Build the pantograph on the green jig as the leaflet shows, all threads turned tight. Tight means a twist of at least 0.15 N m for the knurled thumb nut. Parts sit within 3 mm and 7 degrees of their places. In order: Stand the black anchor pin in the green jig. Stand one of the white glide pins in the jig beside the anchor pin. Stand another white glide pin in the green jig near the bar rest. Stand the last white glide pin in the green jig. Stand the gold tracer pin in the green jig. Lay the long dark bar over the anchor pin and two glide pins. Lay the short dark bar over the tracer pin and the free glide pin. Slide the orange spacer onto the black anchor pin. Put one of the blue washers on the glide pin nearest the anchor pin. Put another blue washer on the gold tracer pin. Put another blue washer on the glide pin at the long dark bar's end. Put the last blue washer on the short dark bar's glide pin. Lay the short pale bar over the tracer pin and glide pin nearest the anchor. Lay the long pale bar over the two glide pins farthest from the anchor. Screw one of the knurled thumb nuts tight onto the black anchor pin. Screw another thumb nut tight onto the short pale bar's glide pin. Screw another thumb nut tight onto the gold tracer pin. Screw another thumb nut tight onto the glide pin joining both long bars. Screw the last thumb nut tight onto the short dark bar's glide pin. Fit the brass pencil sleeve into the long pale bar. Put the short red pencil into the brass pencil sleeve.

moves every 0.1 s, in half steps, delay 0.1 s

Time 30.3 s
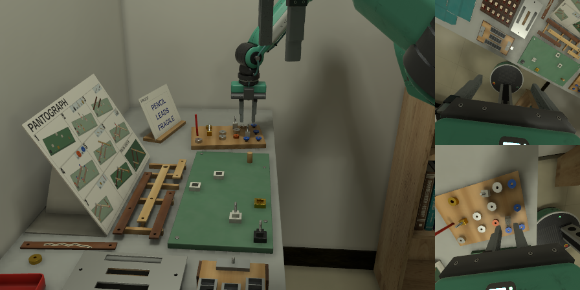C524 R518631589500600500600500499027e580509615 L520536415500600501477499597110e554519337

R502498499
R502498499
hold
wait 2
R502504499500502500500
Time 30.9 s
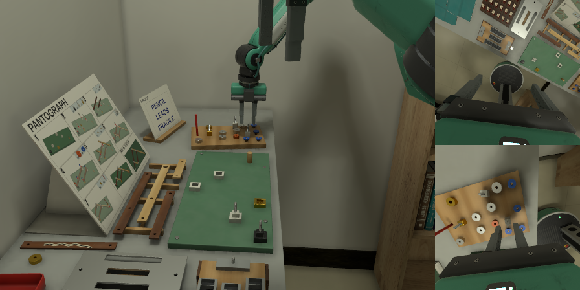C524 R518631589500600500600500499027e580510615 L520536415500600501477499597110e554519337

R504518499500506500500
R504528499500506500500
R502532499
R502526499
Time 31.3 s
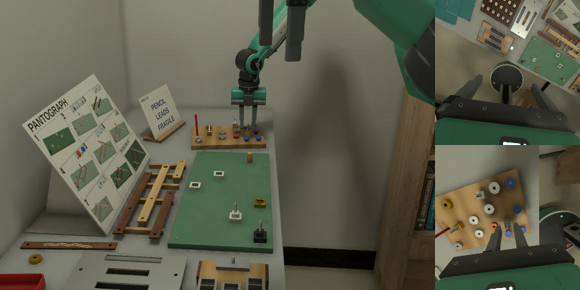C524 R519637589500600500600500496027e579515615 L520536415500600501477499597110e554519337

R502520499
R503512497
R504506499
hold
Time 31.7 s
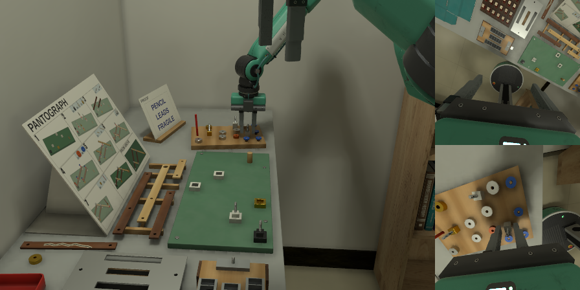C524 R519640589500600500600500496027e578517615 L520536415500600501477499597110e554519337

R502500499
hold
hold
hold
R502496499500502500473
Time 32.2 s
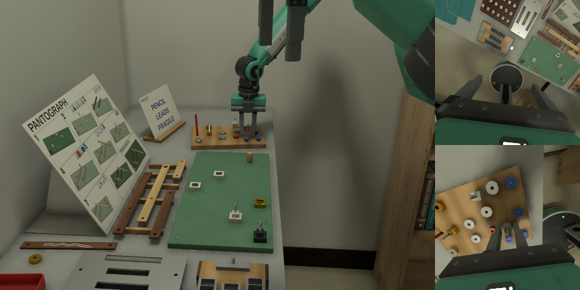C524 R519641589500600500600500496027e578518615 L520536415500600501477499597110e554519337

hold
hold
hold
R500488494
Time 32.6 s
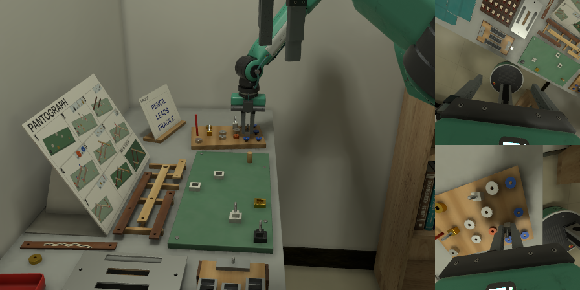C524 R519640589500600500600500495015e578518615 L520536415500600501477499597110e554519337

R497468484
R487458462
R472460431
R462470407
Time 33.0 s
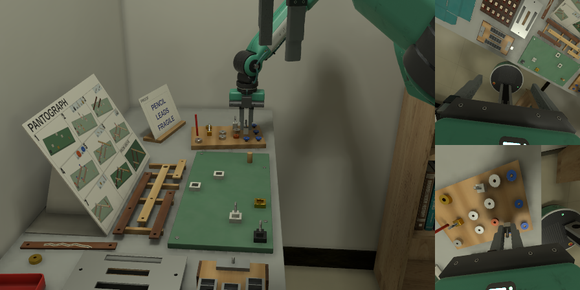C524 R515634581500600500600500495015e578518615 L520536415500600501477499597110e554519337

R456482397
R456490395
R455492393
R455492393
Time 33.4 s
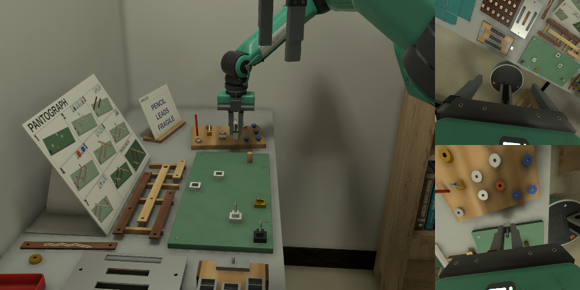C524 R507631563501600500600499495015e575532614 L520536415500600500477499597110e554519337

R455492391
R455494393
R455494393500502500500
R455494393
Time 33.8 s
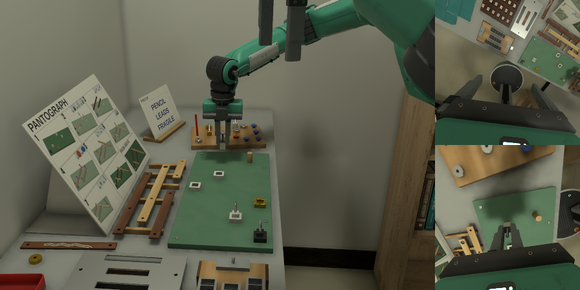C524 R497630540500600500600500495015e565555606 L520536415500600500477499597110e554519337

R455492393
R455494393
R456496395
R460500402
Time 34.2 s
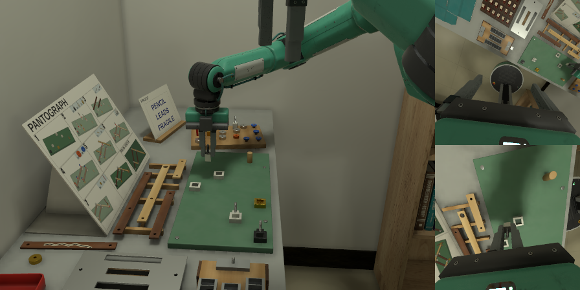C524 R488628518501600500600499495015e552571590 L520536415500600500477499597110e554519337

R464506413
R475514439
R488522466
R498522488
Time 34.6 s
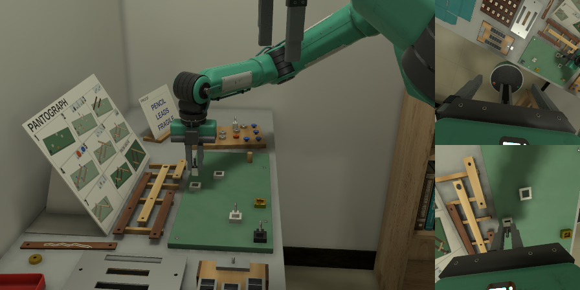C524 R481630502501600501600499495015e541578575 L520536415500600501477499597110e554519337

R501512497
R503504501
hold
hold
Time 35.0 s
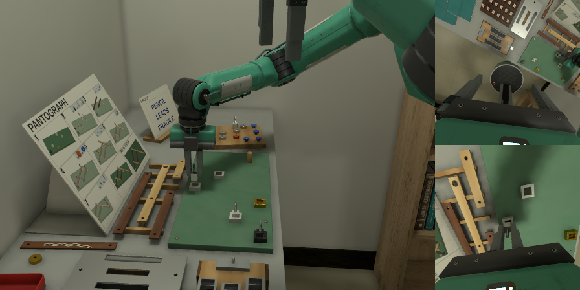C524 R481633501500600500600500495015e541580573 L520536415500600501477499597110e554519337

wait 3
R503500497
R504504494
R504506494
R504508499
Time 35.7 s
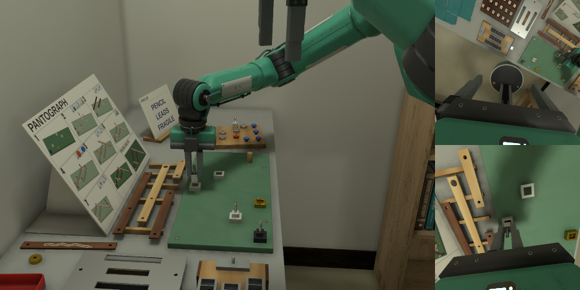C524 R481634501500600500600500495015e541580573 L520536415500600501477499597110e554519337

R502508499
R502508499
R502506499
R503508501
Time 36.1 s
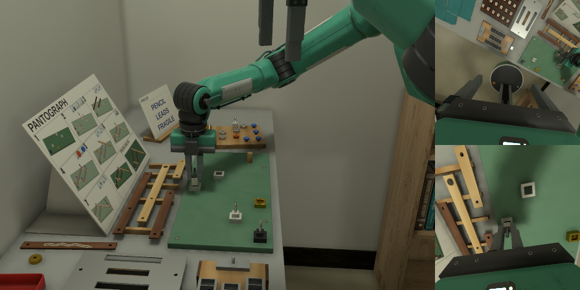C524 R481636501500600500600500495015e542581572 L520536415500600501477499597110e554519337

R502508499
R502508499
R502506499
R502508499
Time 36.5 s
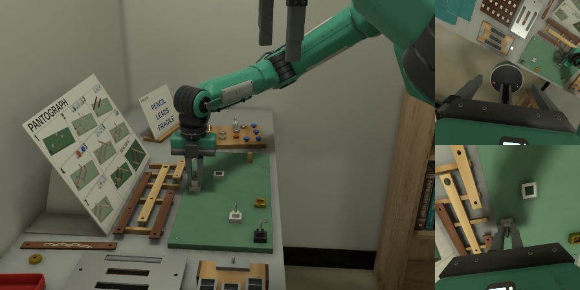C524 R481638501500600500600500495015e542581572 L520536415500600501477499597110e554519337

R502506499
hold
hold
R502500499500502500512
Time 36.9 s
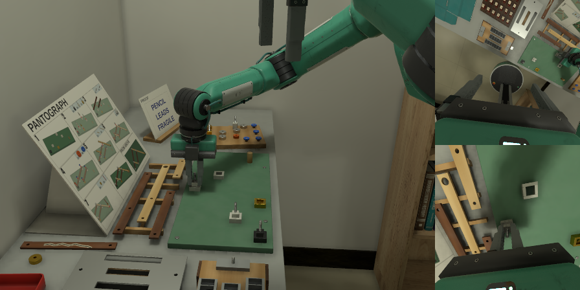C524 R481639501500600500600500495015e542582572 L520536415500600501477499597110e554519337

hold
hold
hold
R504496499
hold
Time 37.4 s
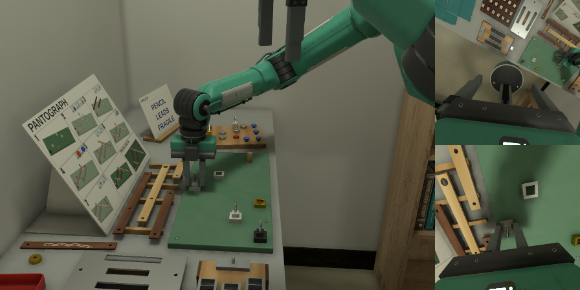C524 R481640501500600500600500494027e542582572 L520536415500600501477499597110e554519337

R503486501
R501464502
R506444517
R513432544
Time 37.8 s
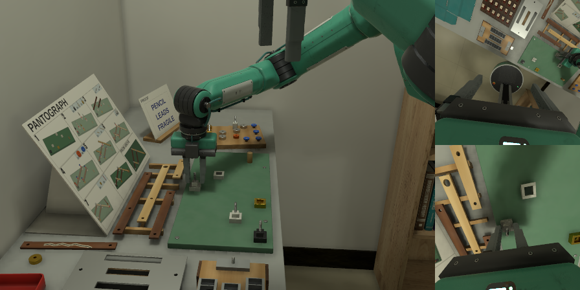C524 R481637501500600500600500494027e542581573 L520536415500600501477499597110e554519337

R523438573
R528458594500502500500
R532478605
R531490610
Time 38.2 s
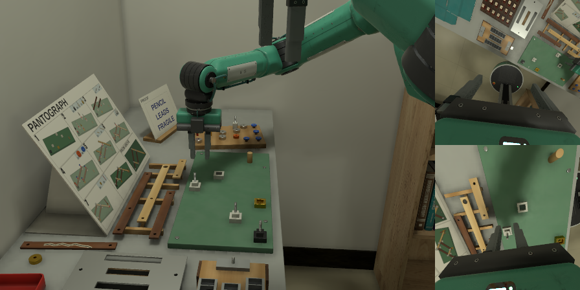C524 R484625515500600500600500493027e547572585 L520536415500600501477499597110e554519337

R530496608
R532498607500502500500
R532496607
R530496608
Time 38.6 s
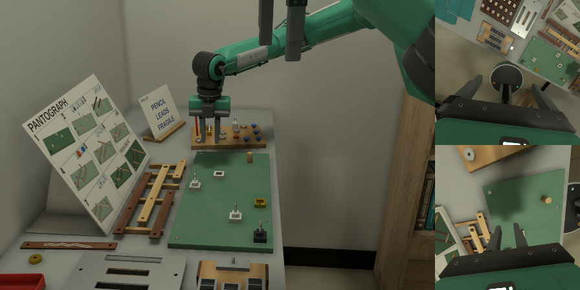C524 R490625538500600500600500492027e559559601 L520536415500600501477499597110e554519337

R530496608500502500500
R531496610
R533496609
R533496609
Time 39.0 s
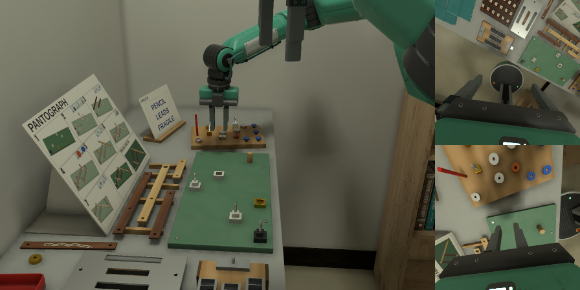C524 R496625561500600499600500491027e570541611 L520536415500600501477499597110e554519337

R530496608502502499500
R530496608
R530496606
R532498607501502502500
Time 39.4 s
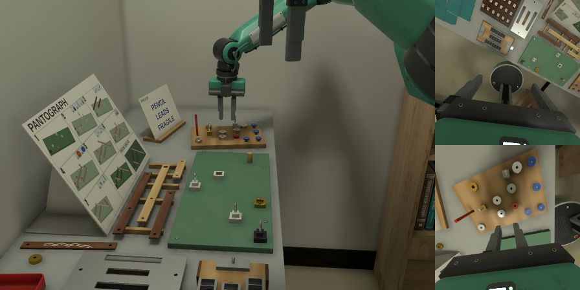C524 R502625584500600500600500490027e577523615 L520536415500600501477499597110e554519337

R530504600
R525510587
R521518561
R513524532
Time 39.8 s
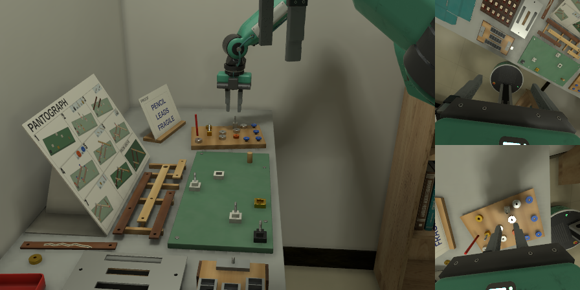C524 R508627606500600499599500489027e580511615 L520536415500600501477499597110e554519337

R505520509
R503510501
R502502499
hold
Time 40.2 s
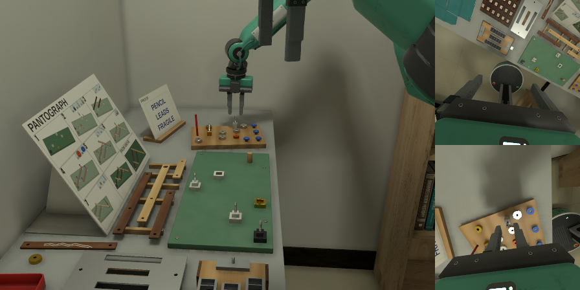C524 R509631609500600499599500489027e579513615 L520536415500600501477499597110e554519337

hold
hold
R501506497500502500500
R501520496500504500500
R501530496500504500500
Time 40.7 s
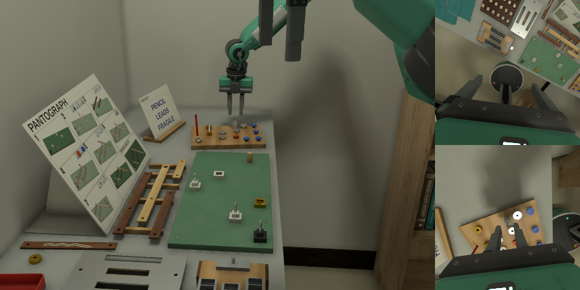C524 R509631609500600500599500489027e579514615 L520536415500600501477499597110e554519337

R501532497
R502528499
R502522499
R502512499
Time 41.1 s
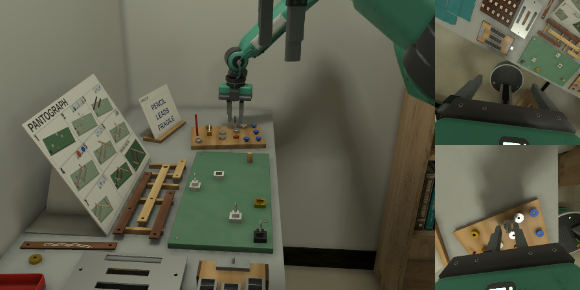C524 R508638608500600499599500487027e578520615 L520536415500600501477499597110e554519337

R504506499
hold
hold
R502498499
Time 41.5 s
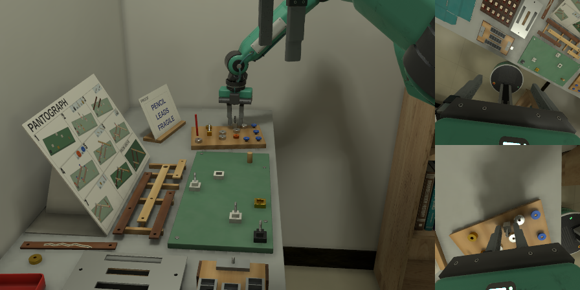C524 R508641609500600500599500487027e578522615 L520536415500600501477499597110e554519337

hold
hold
hold
R501496497500500500473
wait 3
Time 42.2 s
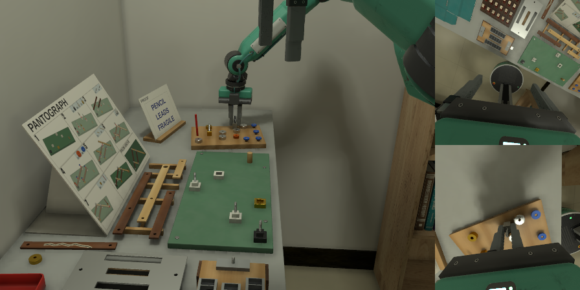C524 R508641608500600500599500487015e578522615 L520536415500600501477499597110e554519337

R503488495
R500468487
R496458463
R491458429
R488468403500498500500
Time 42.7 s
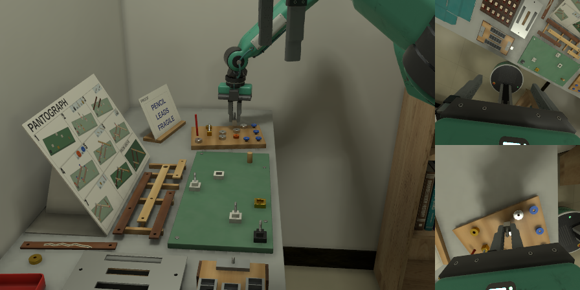C524 R508635603500600500599500487015e578519615 L520536415500600500477499597110e554519337

R486480389
R485490387500498500500
R485492387500496500500
R485492387
